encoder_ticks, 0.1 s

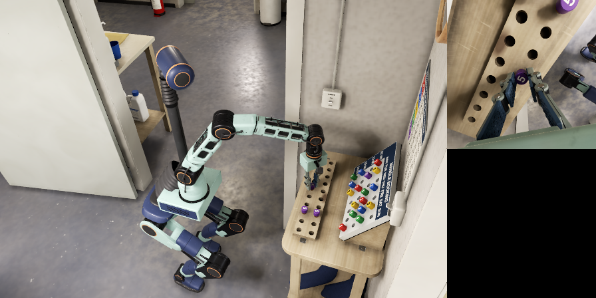R joints 0 28 20 80 -10 72 65, 559 123 831, 2 0 -100, -71 -71 -2, 24. Torso joints 102. Base. Camera 748 -1003 2115, -34 65 -68, 92 38 -10
2053,2367,2273,2961,1938,2871,2787,24,102,0,0,2048

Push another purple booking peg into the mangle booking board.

2053,2366,2273,2957,1938,2876,2787,0,102,0,0,2048
